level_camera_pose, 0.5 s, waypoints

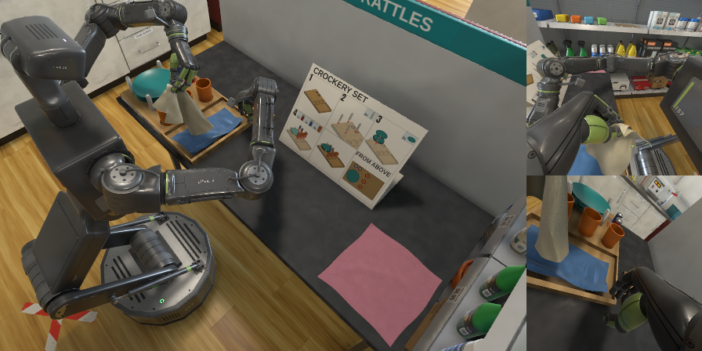R -62 865 862, -1 100 -1, -46 0 89, 32, tips 15 23 124, 21 70 125, 4 70 126, -13 70 122, -27 73 109. L -273 685 805, -39 76 -52, -79 1 61, 0, tips 14 -39 126, 25 -52 126, 6 -52 127, -10 -43 56, -22 -42 51. Base. Camera 1753, 0 82 57, 100 0 0
R485716465499600499454500589032t500500500i500500500m500500500r500500500l500500500 L432671451461576448421501561000t500500500i500500500m500500500r500500500l500500500 B500500500

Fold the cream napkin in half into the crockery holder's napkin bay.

Rt500499500m500499499 L433669450459570441418500557000t502483495i497509497m500508496
